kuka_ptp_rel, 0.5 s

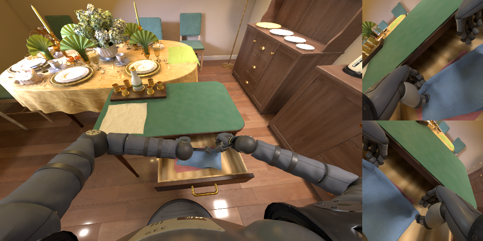R joints 14 62 -46 122 23 -58 54, 428 -261 728, -3 0 -100, 99 11 -3, 25, tips 15 26 124, 21 66 125, 4 67 125, -13 67 121, -28 69 109. L joints 62 10 -103 102 24 -81 96, 430 -69 723, -3 0 -100, -99 14 3, 25, tips 15 -27 124, 21 -67 125, 4 -67 125, -13 -67 122, -27 -69 109. Torso joints 644. Base. Head -6 50. Camera 127 -8 1351, 64 -7 -76, -11 -99 0

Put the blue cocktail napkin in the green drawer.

R: PTP_REL {A1 -0.01, A2 3.18, A3 1.96, A4 5.43, A5 0.80, A6 -2.22, A7 1.70}
L: PTP_REL {A1 2.12, A2 0.51, A3 1.51, A4 5.27, A5 0.60, A6 -4.67, A7 0.67}
L: GRIP(25.1)
